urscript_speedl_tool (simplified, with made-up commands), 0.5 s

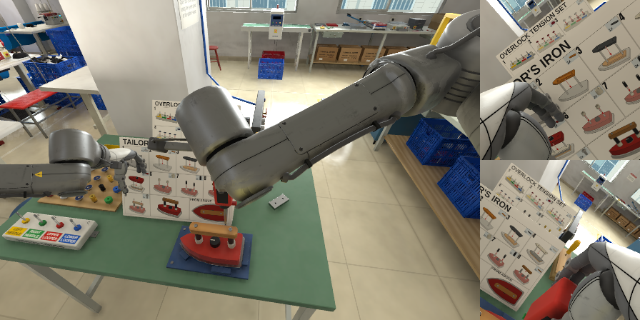R -40 342 339, -2 100 0, 12 0 99, 35, tips 14 24 134, 26 75 135, 7 76 135, -11 46 60. L -342 490 481, 0 100 0, -14 0 -99, 75, tips 11 -6 134, 26 -96 135, 7 -97 135, -11 -44 71. Base. Head 8 40. Camera 693, 0 65 76, 100 0 0

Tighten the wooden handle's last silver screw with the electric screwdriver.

right: speedl(in_tool([-0.018, 0.000, 0.006, -0.01, 0.01, 0.02]), a=5)
right: rq_move(205)
right: set_thumb([0.000, 0.000, 0.000])
right: set_index([0.000, 0.000, 0.000])
right: set_middle([0.000, 0.000, 0.000])
right: set_ring([0.000, 0.000, 0.000])
left: speedl(in_tool([-0.001, 0.000, 0.000, 0.00, 0.00, 0.00]), a=5)
left: rq_move(72)
left: set_thumb([0.000, 0.000, 0.000])
left: set_index([0.000, 0.000, 0.000])
left: set_middle([0.000, 0.000, 0.000])
left: set_ring([0.000, 0.000, 0.000])
set_base([0.000, 0.000, 0.000])
set_head([0.00, 0.00])
